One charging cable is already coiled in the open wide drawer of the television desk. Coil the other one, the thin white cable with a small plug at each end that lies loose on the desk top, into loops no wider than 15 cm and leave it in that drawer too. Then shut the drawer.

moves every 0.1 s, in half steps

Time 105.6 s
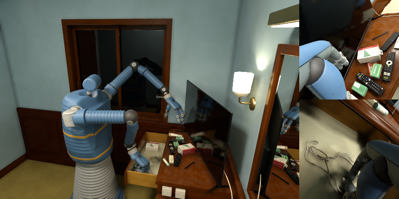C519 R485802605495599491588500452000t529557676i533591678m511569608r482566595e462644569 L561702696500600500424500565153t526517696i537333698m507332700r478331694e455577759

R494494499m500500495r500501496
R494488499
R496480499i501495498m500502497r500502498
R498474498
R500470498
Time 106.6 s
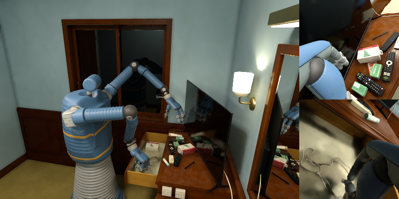C519 R484790605495599491588500452000t529557676i533591679m511571601r482568591e461633568 L561702696500600500424500565153t526517696i537333698m507332700r478331694e455577759

Rt501505498m500501500r500501499
R498494498
hold
hold
R498460498502512500500
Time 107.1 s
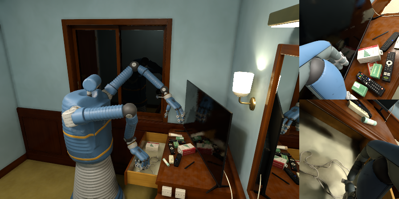C519 R484788605495599491588500452000t529557676i533591679m511572601r481569590e460630567 L561703696500600500424500565153t526517696i537333698m507332700r478331694e455577759

R498422498502524500500e488452482
R498384498502536500500
R496372499502540500500
R495366497502540500500e470414478
R498364498502538500500e468418475
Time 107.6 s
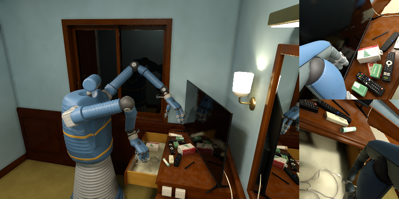C519 R484765605495600494573500432000t529557676i533591679m511572601r481569590e456614563 L561702696500600500424500565153t526517696i537333698m507332700r478331694e455577759

R498364498502536500500e464420477
R496364499502536500500e463424480
R496362499502536500500e461428482
R496362501502534498500e460432485
R497362503502534498500e460436487
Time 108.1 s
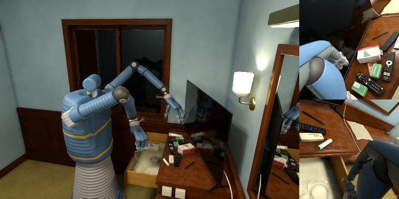C519 R483735605496600498552500414000t529557676i533591679m511572601r481569590e447595558 L561702696500600500424500565153t526517696i537333698m507332700r478331694e455577759

R497364505502532498500e458440489
R497364505502532498500e458444489
R497364505503532497500e458446489
R495364507505532495500e457448491
R497362507505530495500e457450491
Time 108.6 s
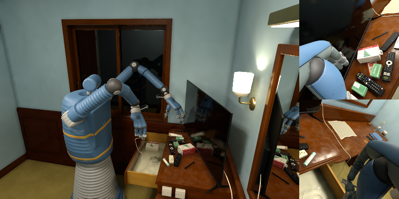C519 R483706607500600501529501404000t529557676i533591679m511572601r481569590e436581555 L561702696500600500424500565153t526517696i537333698m507332700r478331694e455577759

R498362509507528494500e457454491
R498362509507528494500
R497364507509528494500e437436512
R495364507510526491500e420422529
R495362507510524491500e415424532
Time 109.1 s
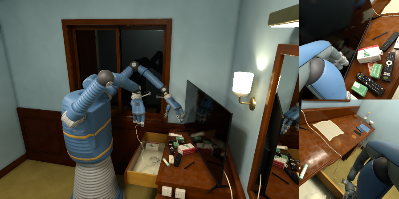C519 R483677609506600507507506400000t529557676i533591679m511572601r481569590e421566555 L561703696500600500424500565153t526517696i537333698m507332700r478331694e455577759

R496360509512524489500e426442519
R495364507512522489500e444460505
R497366507513520487500e454472494
R497366505515518486500e457476491
R495366507515516486500e457478491
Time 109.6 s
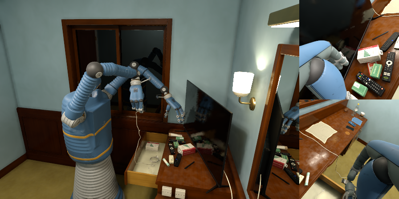C519 R484647612516598515492516402000t529557676i533591679m511572601r481569590e405555555 L561702696500600500424500565153t526517696i537333698m507332700r478331694e455577759

R494364510517516484500e459480493
R495374513517512484500e466482495
R496412509512508489500e481490498 L496496499
Re498498502
R500490498
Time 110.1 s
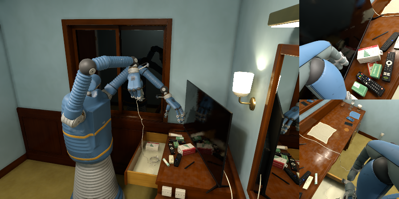C519 R483623615526594523486527405000t529557676i533591679m511572601r481569590e396551554 L561702696500600500424500565153t526517696i537333698m507332700r478331694e455577759

hold
hold
hold
hold
R495496497
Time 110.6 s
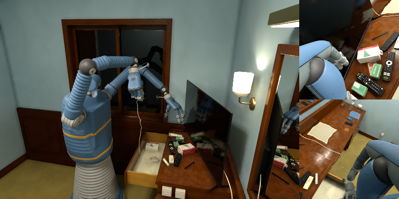C519 R484624615526594523486527405000t529557676i533591679m511572601r481569590e396551553 L561702696500600500424500565153t526517696i537333698m507332700r478331694e455577759

R495496497
hold
R495498497
hold
hold
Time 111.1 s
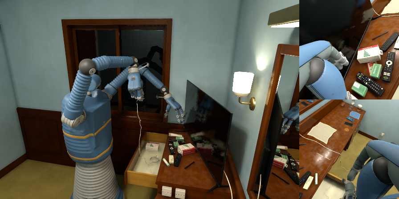C519 R484624614526594523486527405000t529557676i533591679m511572601r481569590e396551553 L561702696500600500424500565153t526517696i537333698m507332700r478331694e455577759

hold
hold
hold
hold
hold
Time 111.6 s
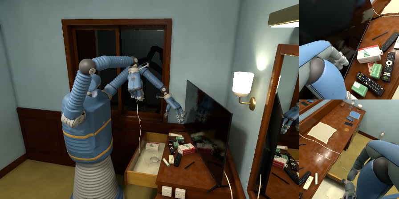C519 R484624614526594523486527405000t529557676i533591679m511572601r481569590e396551553 L561702696500600500424500565153t526517696i537333698m507332700r478331694e455577759

hold
hold
hold
hold
hold
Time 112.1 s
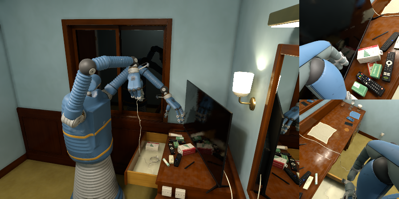C519 R484624614526594523486527405000t529557676i533591679m511572601r481569590e396551553 L561702696500600500424500565153t526517696i537333698m507332700r478331694e455577759

R497462507505504495500
R498426517510506490500e490494510
R496390528515506484500e483490514
R496382536516504482500e486490518
R500380545518504481500e487490524
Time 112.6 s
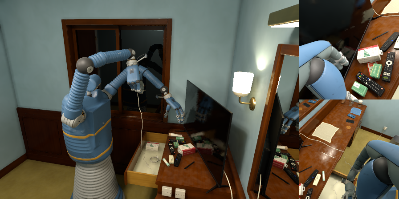C519 R484608619534590528485535408000t529557676i533591679m511572601r481569590e391548555 L561702696500600500424500565153t526517696i537333698m507332700r478331694e455577759

R504382552520502481500e490490529
R505384558520500481500e495492532
R505388565522498481500e497494533
R505390569522496481500e500496535
R506394570524496480500e502496536
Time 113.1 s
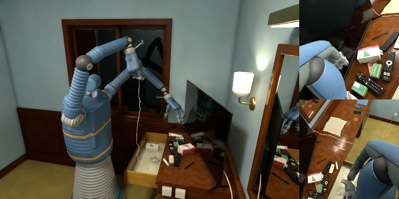C519 R486580635546578542490552415000t529557676i533591679m511572601r481569590e388546562 L561703696500600500424500565153t526517696i537333698m507332700r478331694e455577759

R506394570524494478500e504498536
R506394572526494478500e506500534
R506394572528492477500e508500533
R506394572528492479500e510500533
R506394572530492479500e510500533
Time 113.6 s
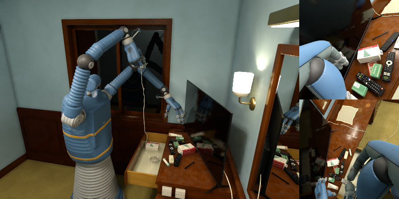C519 R489556652553562557502567426000t529557676i533591679m511572601r481569590e387545571 L561702696500600500424500565153t526517696i537333698m507332700r478331694e455577759

R508396572530492477500e511502532
R508396572532492476500
R508396572531490474500
R508396572531490474500
R509398574531490472500
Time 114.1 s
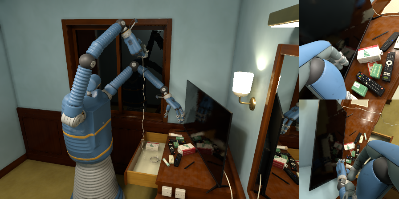C519 R491532670557540572517580442000t529557676i533591679m511572601r481569590e387545579 L561702696500600500424500565153t526517696i537333698m507332700r478331694e455577759

R509400576531490472500e517508529
R510402580531490472500
R509406586529490475500
R510416590526490478500
R508440580519492483500
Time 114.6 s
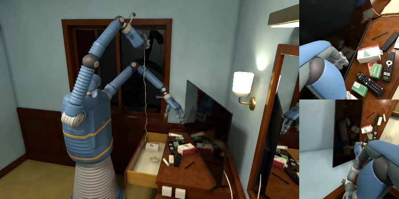C519 R494511689556516581534585460000t529557676i533591679m511572601r481569590e390547591 L561702696500600500424500565153t526517696i537333698m507332700r478331694e455577759

R506464564512494489500
R503480551
R502486543505496495500
R502490543503496497500
R499494531
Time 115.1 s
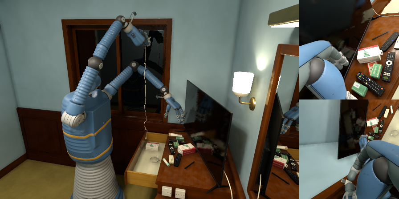C519 R495507700554512583538585464000t529557676i533591679m511572601r481569590e393552608 L561702696500600500424500565153t526517696i537333698m507332700r478331694e455577758

R498498519
Re515514521
hold
hold
hold
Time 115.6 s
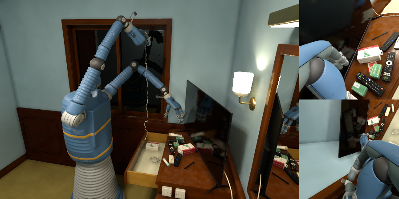C519 R496507702554511584538585464000t529557676i533591679m511572601r481569590e395555614 L561702695500600500424500565153t526517696i537333698m507332700r478331694e455577758

hold
hold
hold
hold
hold
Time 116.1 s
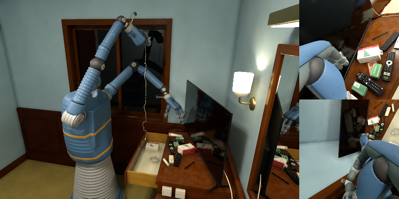C519 R496507703554511584538585464000t529557676i533591679m511572601r481569590e395555615 L561703696500600500424500565153t526517696i537333698m507332700r478331694e455577758

hold
hold
hold
hold
hold
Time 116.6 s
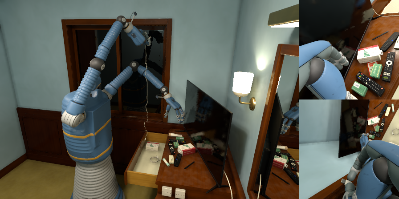C519 R496507703554511584538585464000t529557676i533591679m511572601r481569590e395555615 L561702696500600500424500565153t526517696i537333698m507332700r478331694e455577758

hold
hold
hold
hold
hold
